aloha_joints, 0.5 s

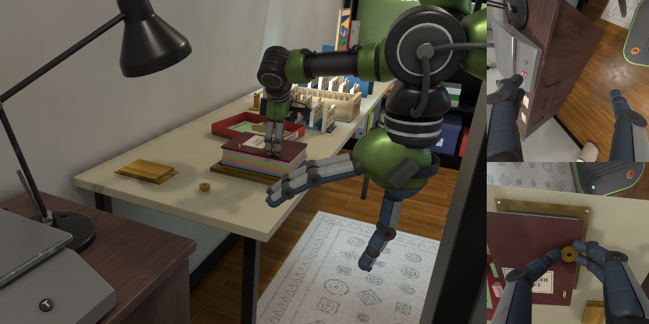R joints 24 -19 99 -40 -74 -93, 289 -369 889, 0 0 -100, 20 98 0, 15, tips 0 -16 144, 12 15 145, -12 16 145. L joints -14 -49 136 1 -91 14, 233 219 1014, 59 -1 -81, -81 0 -59, 126, tips 0 75 145, 12 -74 147, -12 -74 147. Torso joints 826. Base. Camera 306 674 1286, 6 -92 -39, -100 -8 3
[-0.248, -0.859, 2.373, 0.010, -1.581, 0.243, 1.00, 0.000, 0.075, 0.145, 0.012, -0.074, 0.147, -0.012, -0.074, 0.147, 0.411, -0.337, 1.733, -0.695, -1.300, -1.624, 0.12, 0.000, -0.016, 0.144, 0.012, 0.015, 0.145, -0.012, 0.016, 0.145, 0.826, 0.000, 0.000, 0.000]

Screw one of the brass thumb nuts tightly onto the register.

[-0.247, -0.859, 2.373, 0.010, -1.580, 0.242, 1.00, 0.000, 0.075, 0.145, 0.012, -0.074, 0.147, -0.012, -0.074, 0.147, 0.405, -0.309, 1.715, -0.691, -1.410, -1.517, 0.00, 0.000, 0.006, 0.133, 0.012, -0.002, 0.138, -0.012, -0.003, 0.138, 0.826, 0.000, 0.000, 0.000]
